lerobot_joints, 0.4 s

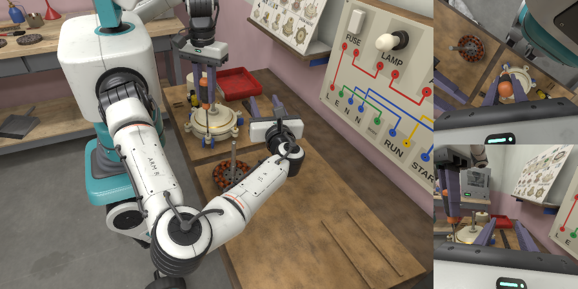R joints 11 80 -24 114 -12 45 -97, 425 -175 209, 28 96 -6, 96 -28 1, 55. L joints 113 -3 -81 99 113 -93 -35, 274 -92 212, 0 0 -100, -65 76 0, 29. Torso joints 361. Base. Camera 68 -761 649, 25 70 -67, 94 -35 -2
{"right_j1.pos": 11.4, "right_j2.pos": 79.7, "right_j3.pos": -24.1, "right_j4.pos": 114.0, "right_j5.pos": -12.1, "right_j6.pos": 45.3, "right_j7.pos": -97.3, "right_grip.pos": 43, "left_j1.pos": 112.7, "left_j2.pos": -3.4, "left_j3.pos": -81.5, "left_j4.pos": 99.2, "left_j5.pos": 113.4, "left_j6.pos": -92.7, "left_j7.pos": -34.6, "left_grip.pos": 23, "t1.pos": 361.0, "forward.pos": 0.0, "left.pos": 0.0, "turn_left.pos": 0.0}

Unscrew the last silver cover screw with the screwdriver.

{"right_j1.pos": 11.4, "right_j2.pos": 79.5, "right_j3.pos": -24.2, "right_j4.pos": 113.9, "right_j5.pos": -12.2, "right_j6.pos": 45.3, "right_j7.pos": -97.3, "right_grip.pos": 43, "left_j1.pos": 106.7, "left_j2.pos": -5.0, "left_j3.pos": -76.7, "left_j4.pos": 98.6, "left_j5.pos": 108.5, "left_j6.pos": -98.6, "left_j7.pos": -82.2, "left_grip.pos": 0, "t1.pos": 361.7, "forward.pos": -0.1, "left.pos": 0.1, "turn_left.pos": 0.0}
